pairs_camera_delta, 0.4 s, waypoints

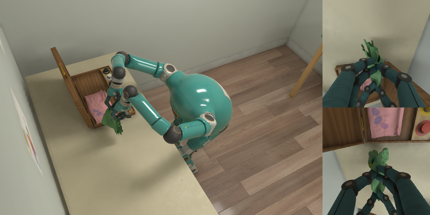R -286 -1 1696, -26 79 56, 82 -13 56, 0, tips 0 -7 146, 12 7 146, -12 5 148. L -247 56 1652, -39 57 72, -83 12 -54, 0, tips 0 9 147, 12 -10 147, -12 -4 148. Base. Camera 1554, 8 -62 -78

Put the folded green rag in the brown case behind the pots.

R: position x=+0 y=+0 z=+0 thumb thumb_x=+0 thumb_y=+7 thumb_z=-3 index index_x=+0 index_y=-3 index_z=-1 middle middle_x=+0 middle_y=-7 middle_z=-3 | L: position x=+0 y=+0 z=+0 rotation rx=-0.1 ry=+0.0 rz=+0.0 grip=+1 thumb thumb_x=+0 thumb_y=-8 thumb_z=-3 index index_x=+0 index_y=+5 index_z=-2 middle middle_x=+0 middle_y=+7 middle_z=-3 | base forward=+1 left=-41 turn_left=-1.0
